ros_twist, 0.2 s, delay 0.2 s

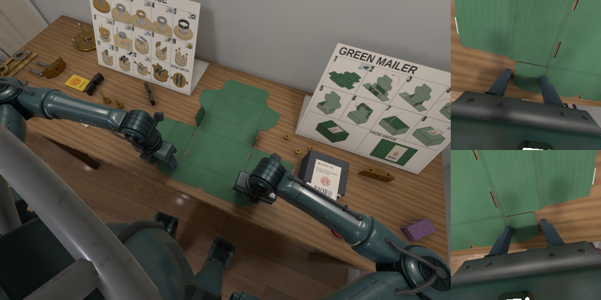R 339 -153 15, 0 8 -100, 1 -100 -8, 60. L 338 137 15, 1 -8 -100, 0 -100 8, 60. Base. Camera 166 -127 648, 41 14 -90, 37 -93 3

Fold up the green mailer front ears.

right_twist: {linear: {x: -0.007, y: 0.025, z: 0.016}, angular: {x: 0.01, y: 0.00, z: -0.04}}
right_gripper: {position: 0.059}
left_twist: {linear: {x: -0.003, y: -0.025, z: 0.009}, angular: {x: -0.01, y: 0.01, z: 0.04}}
left_gripper: {position: 0.060}
cmd_vel: {linear: {x: 0.000, y: 0.000}, angular: {z: 0.00}}
